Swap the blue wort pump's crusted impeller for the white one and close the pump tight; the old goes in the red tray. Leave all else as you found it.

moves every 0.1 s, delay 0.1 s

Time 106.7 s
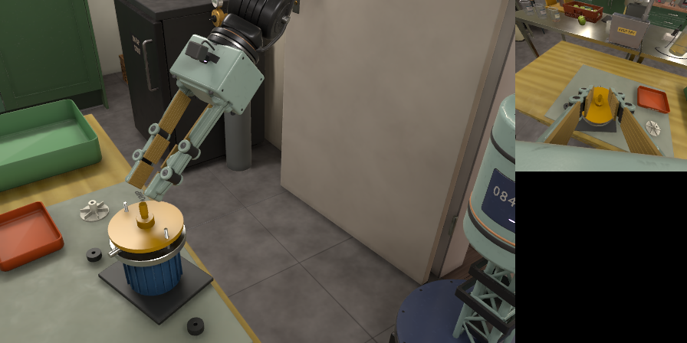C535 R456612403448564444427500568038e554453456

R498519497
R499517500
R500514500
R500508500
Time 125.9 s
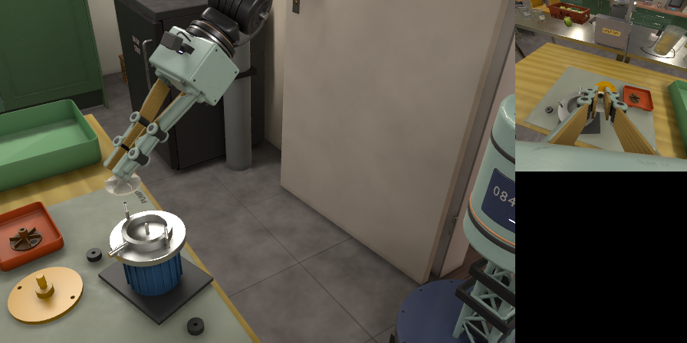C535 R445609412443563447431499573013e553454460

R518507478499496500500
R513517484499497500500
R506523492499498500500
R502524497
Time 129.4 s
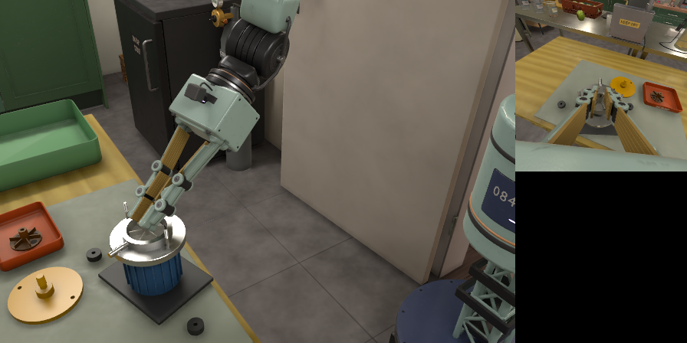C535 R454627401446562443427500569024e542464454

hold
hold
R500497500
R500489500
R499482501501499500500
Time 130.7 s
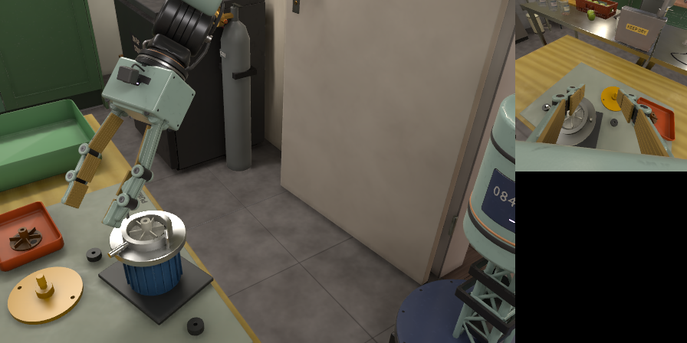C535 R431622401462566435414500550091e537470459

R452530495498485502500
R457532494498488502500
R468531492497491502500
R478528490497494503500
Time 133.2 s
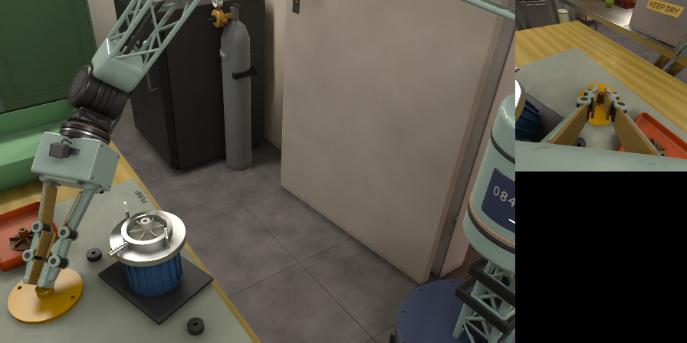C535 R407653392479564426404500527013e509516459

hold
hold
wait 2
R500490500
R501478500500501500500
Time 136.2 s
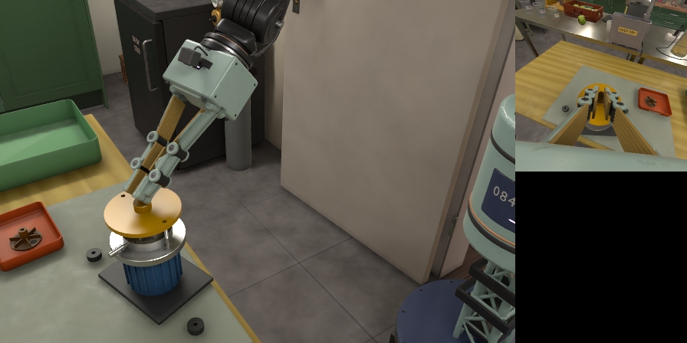C535 R454613401448565444427500568012e553454455

R500505500
R500505500
R500505500
R500505500
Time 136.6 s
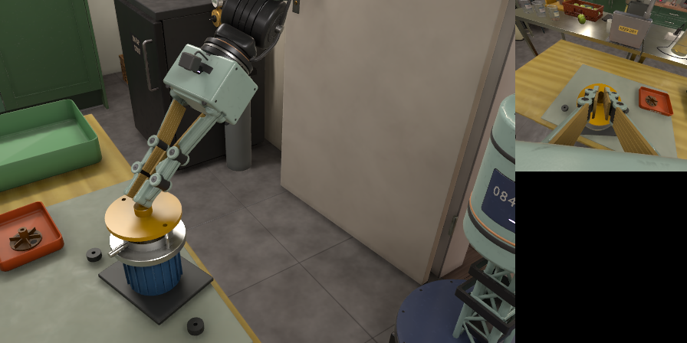C535 R454615401448565444427500568012e552455454

R501505500
R501505500
R500506500
R500506500
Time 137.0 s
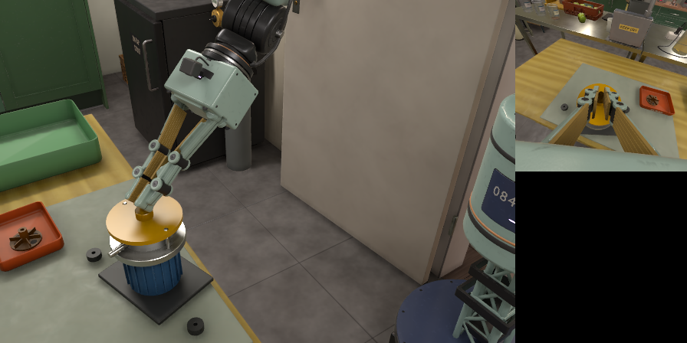C535 R454617401448565444427500568012e550456454

R500505500
R500505500
R500505501
R500505500
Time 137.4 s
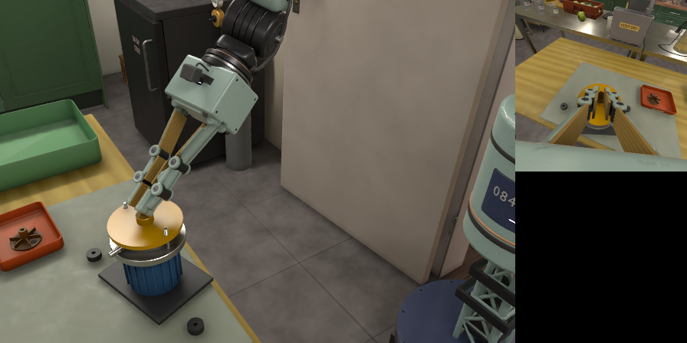C535 R454620401448565444427500568012e549458454

R500505500
R500505500
hold
hold
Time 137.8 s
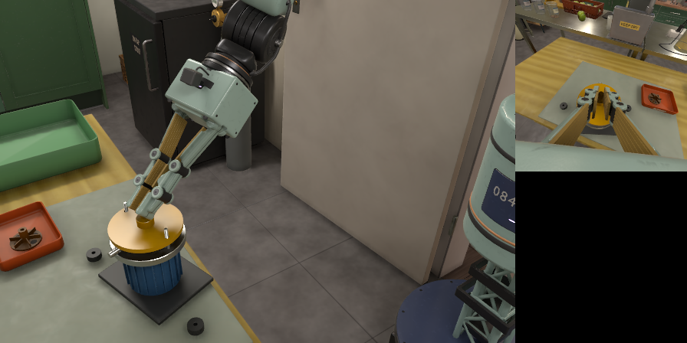C535 R454621401448564444427500568012e547459454

R500500500500500500500
hold
hold
hold
R500500500500500500522
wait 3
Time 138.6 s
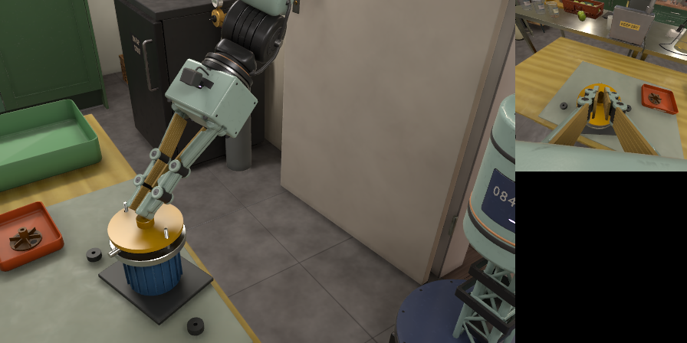C535 R454621401448564444427500568014e547459454

hold
hold
R500497500
R500490500
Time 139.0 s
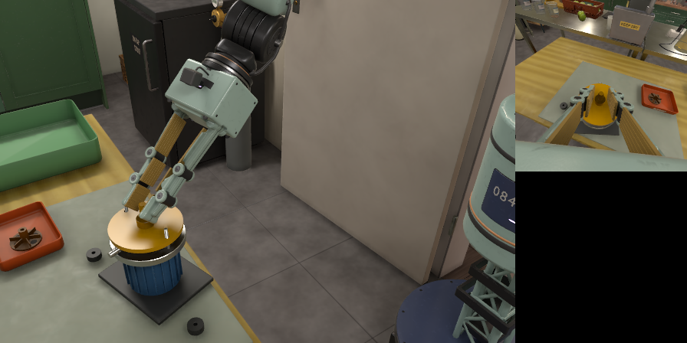C535 R454621401448564444427500568034e547459454

R500481501501499501500
R499474501504497502500
R494473502509493503506
R487477503514487505500
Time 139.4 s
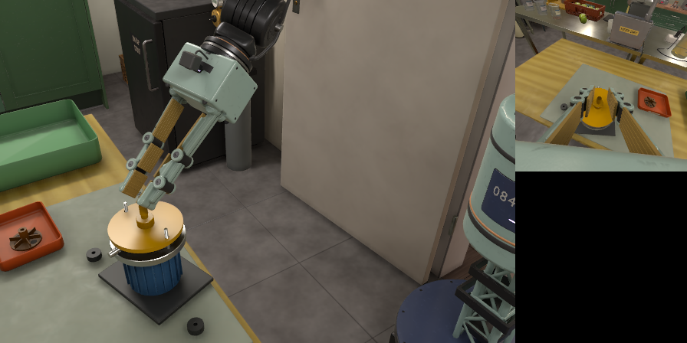C535 R454613401448565445425496566034e552455455

R480484507518483506500
R476493509519481507500
R475498509519481508500
R477504508519481507500
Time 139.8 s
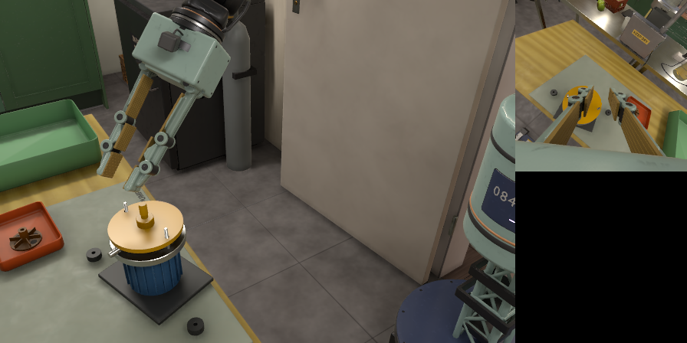C535 R446607404455574450413475542040e556451455

R479506507519480507500
R481509506518479506500
R482511506518478506500
R483512506518477506500
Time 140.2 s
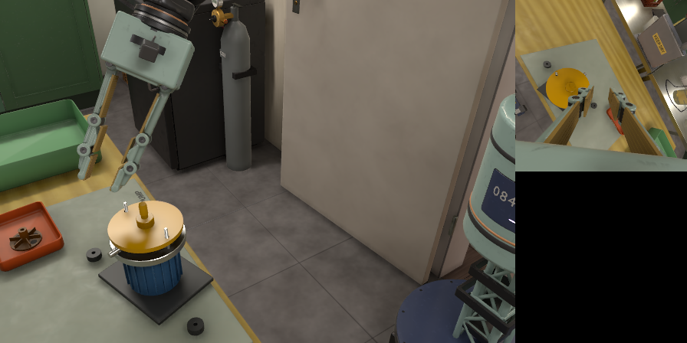C535 R437610407462582458408461506040e552455454

R483515506519475505500
R483519506520471504500
R482523507521466504500
R483527507521463503500
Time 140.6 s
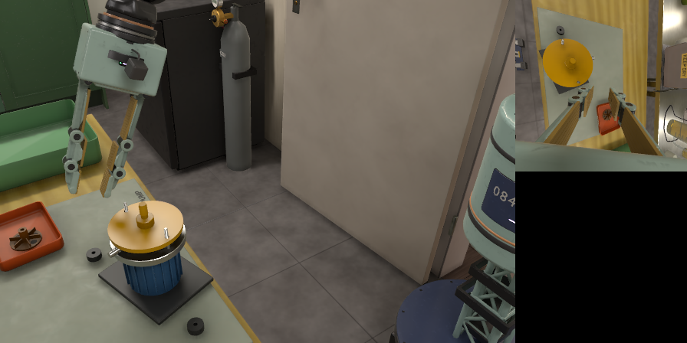C535 R430617409472590468418460459040e544463451

R485529506521462502500
R488532504520460501500
R490533504518460499500
R492536504516460497500
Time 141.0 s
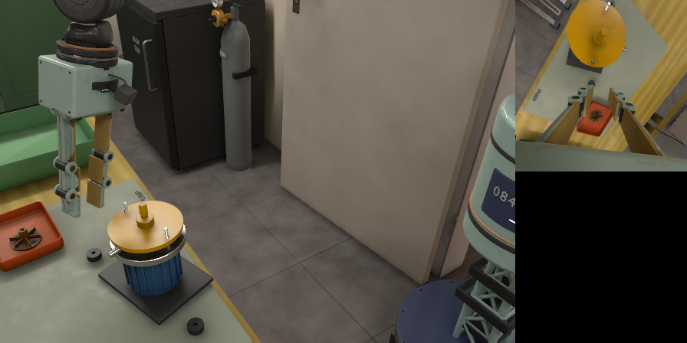C535 R424629412485597482457477413040e533477445

R494538503515461496500
R496539501512464496500
R498537500510469496500
R499530501506479497500
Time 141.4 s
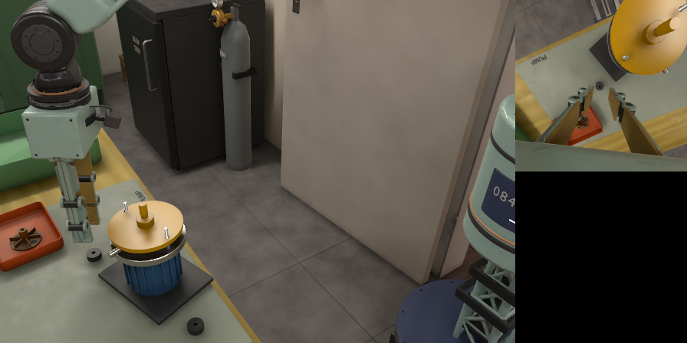C535 R421644413498600496509496401040e522495438

R500520500503491499500
R500511500
R500505499
hold
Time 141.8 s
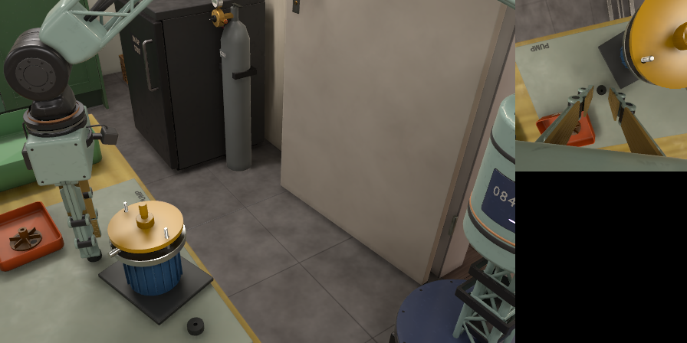C535 R421652413500600500523500403040e518504435

R501500500
hold
hold
R500501500
R500507500
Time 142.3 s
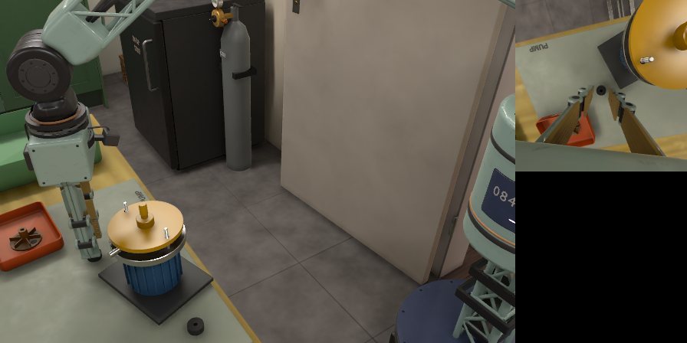C535 R421652413500600500522500402040e518503435

R500514500
R500516499
R500513500
R500507500
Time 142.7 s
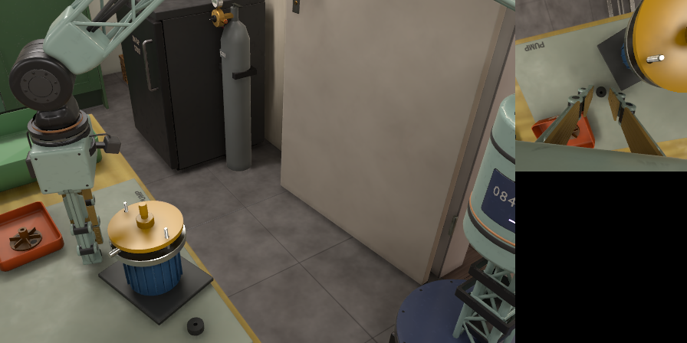C535 R421656413500600500522500402040e517506435

hold
hold
R500499500500500500475
hold
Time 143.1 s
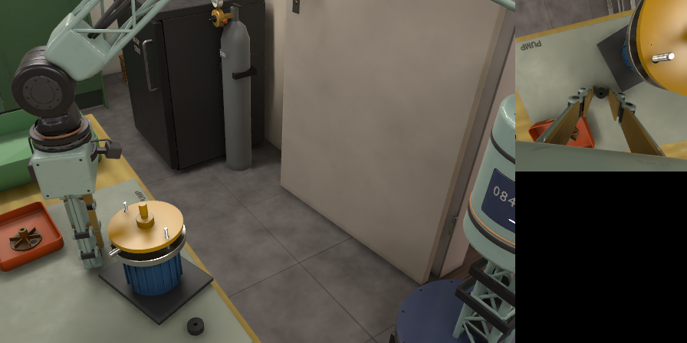C535 R421658413500600500522500402040e516507435

hold
hold
hold
hold
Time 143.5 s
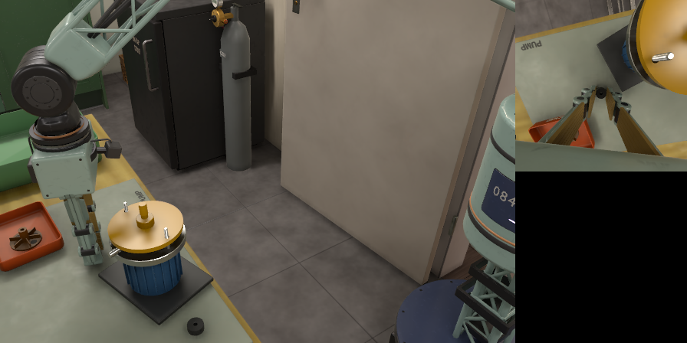C535 R421658413500600500522500402025e516507435

hold
hold
R500491500500496500500
R500482500500491500500
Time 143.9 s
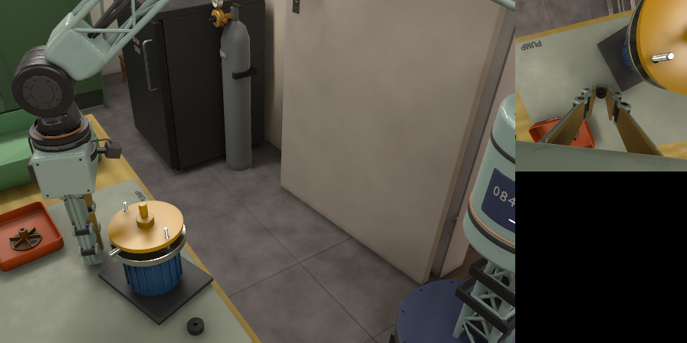C535 R421658413500600500522500403025e516507435

R501474500500482500500
R501475499500473500500
R502475499500466499500
R503475499500463499500
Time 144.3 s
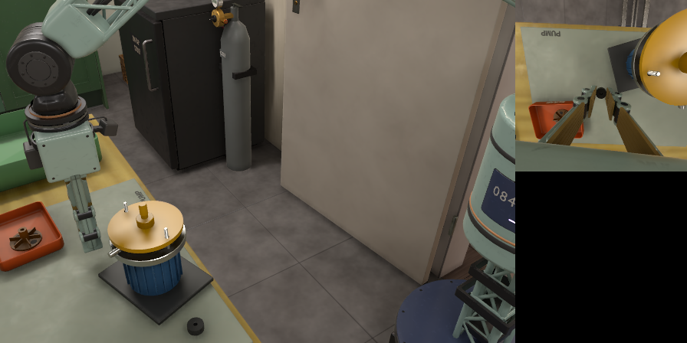C535 R421648413499600500551500414025e519501435

R503477499500462499500
R504477499500462500500
R505479499501462500500
R506481499501462500500
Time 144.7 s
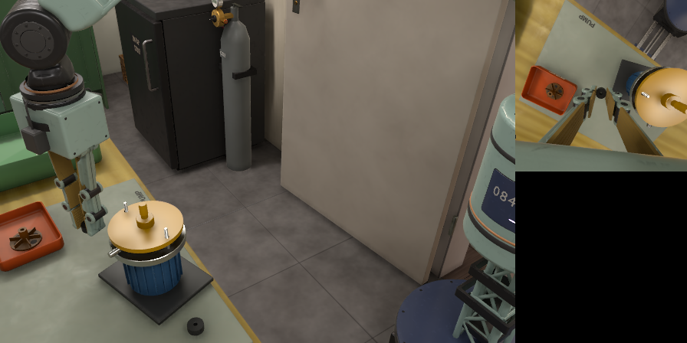C535 R423638413500600500588500453025e522495436

R506480499500462499500
R506482499500462499500
R507482498500462499500
R508482498500462499500
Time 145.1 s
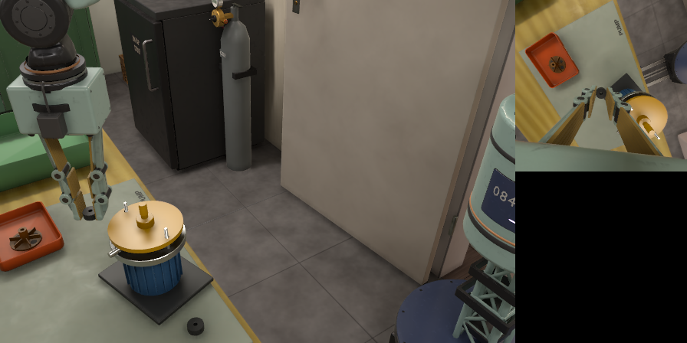C535 R426631412500600500600500506025e526489436

R509482498500462499500
R509483498500462499500
R511482497500462500500
R512483497500462500500
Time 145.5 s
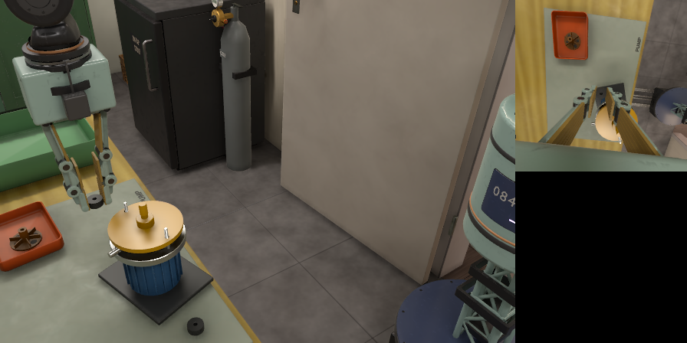C535 R429623411500600500582500558025e530483436

R514483497500462499500
R516483496500462499500
R518485495500462499500
R520487495500464499500
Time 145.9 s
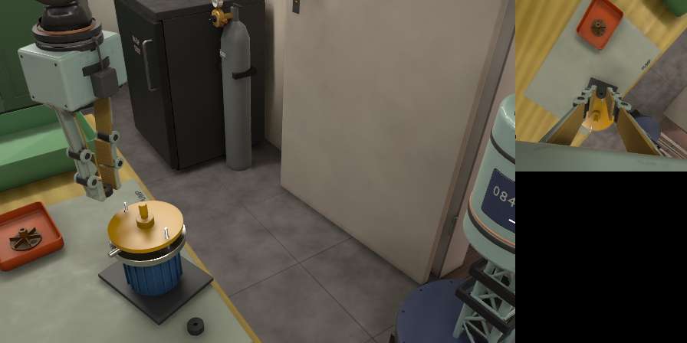C535 R435616410499600500539501592025e535476436

R519496495501469499500
R516503496500475499500
R509510498500485499500
R503512500500494499500
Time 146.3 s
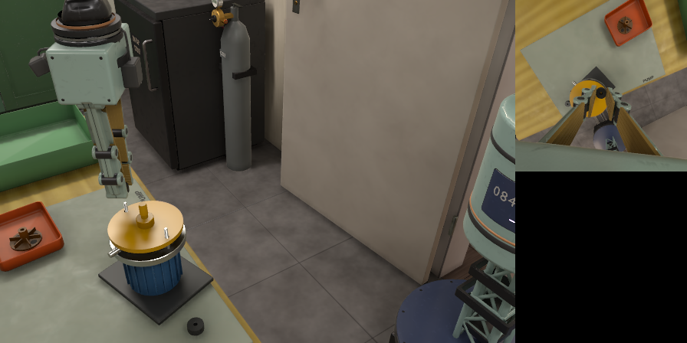C535 R443615408500600500498500600025e541470435

R500508500
hold
R500500500
hold
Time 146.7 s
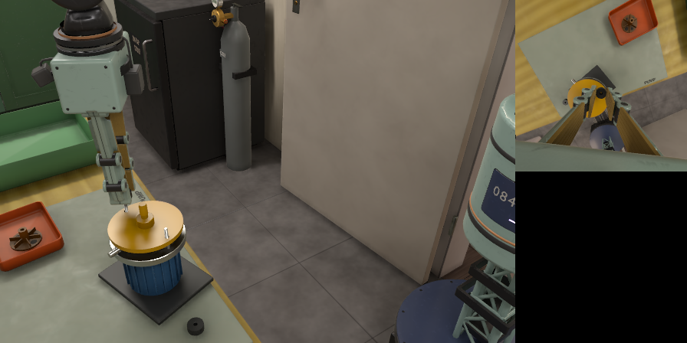C535 R443618408500600500496500600025e540472434

hold
hold
R500501500
R500503500
R500505500
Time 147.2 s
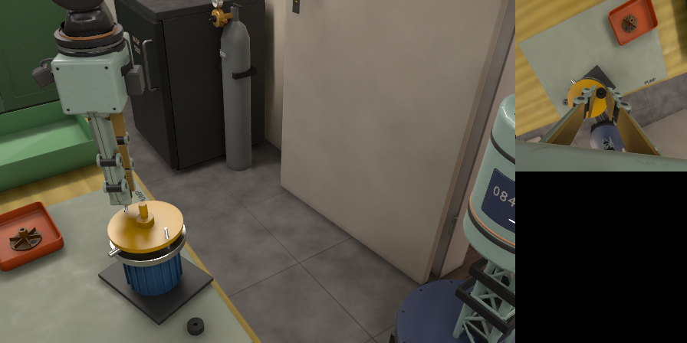C535 R443618408500600500496500600025e540472434

R500506500
R500506500
R500506500
R500506500
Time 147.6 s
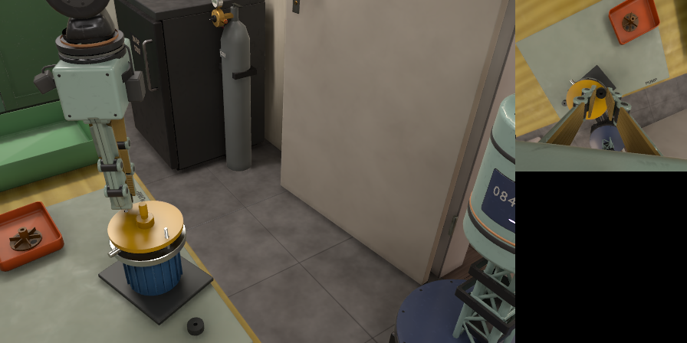C535 R443621408500600500496500600025e539473434

R500506500
R500505500
R500505500
R500504500
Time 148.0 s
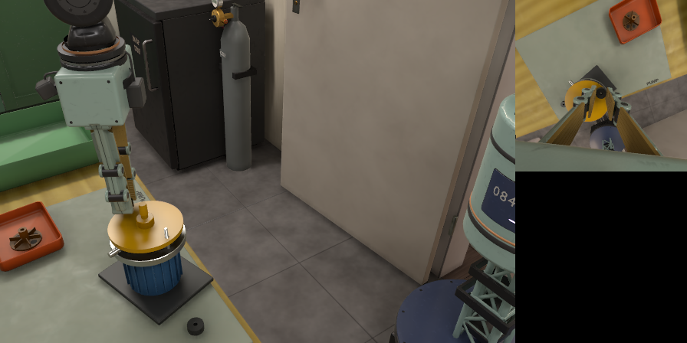C535 R443623408500600500496500600025e538474434

hold
R500503500500499500500
hold
hold
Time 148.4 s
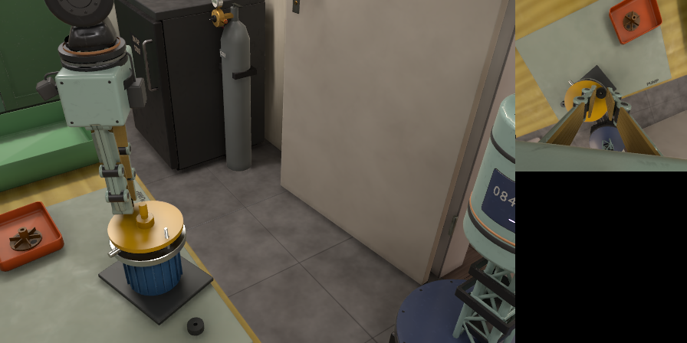C535 R443623408500600500495500600025e538474434

R500503500500506500500
R500502500500513500500
R500502500500525500500
R500502500500536500500
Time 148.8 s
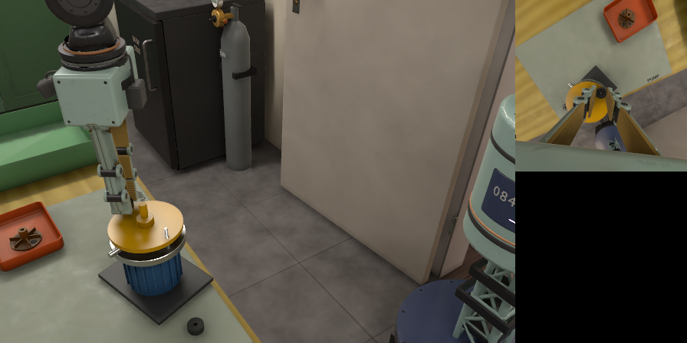C535 R443623408500600500507500600025e538474434

R500502500500542500500
R500502500500542500500
R500502500500542500500
R500502500500543500500
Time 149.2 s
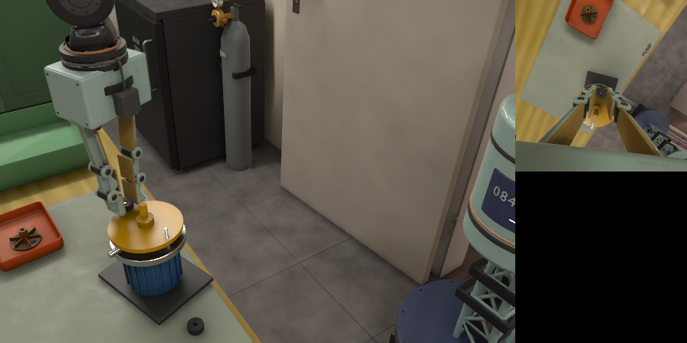C535 R443623408500600500561500579025e538474434

R500502500501543500500
R500502499500542500500
R500502499500542500500
R500502500500543500500
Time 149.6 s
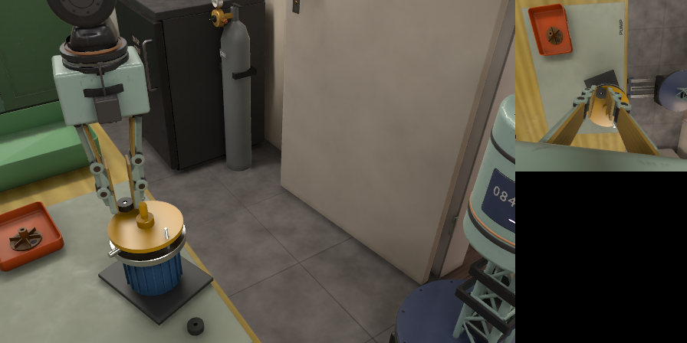C535 R443623408499600500595501530025e538473434

R500502500500543500500
R500502500500542500500
R500502500500542500500
R500502500500543500500
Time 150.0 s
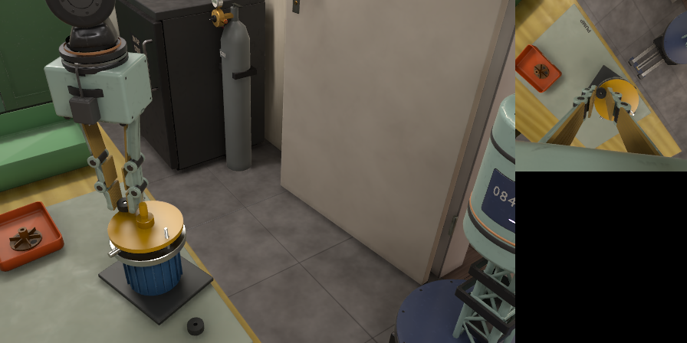C535 R443623408500600500596500470025e538473434

R500502500500543500500
R500502500500542500500
R500502500499542500500
R500502500500543500500
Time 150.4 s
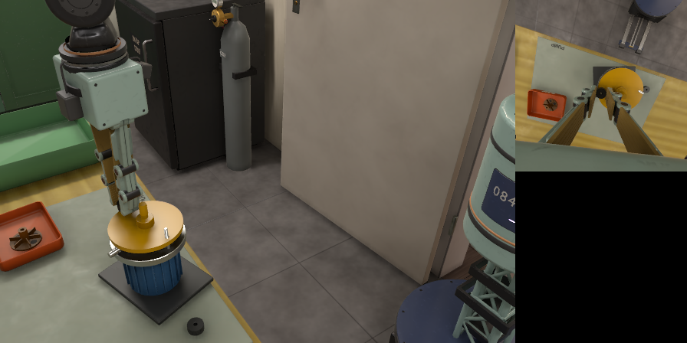C535 R443623408500600500561500421025e538474434

R500502500500543500500
R500502500500542500500
R500502500500542500500
R500502500500543500500
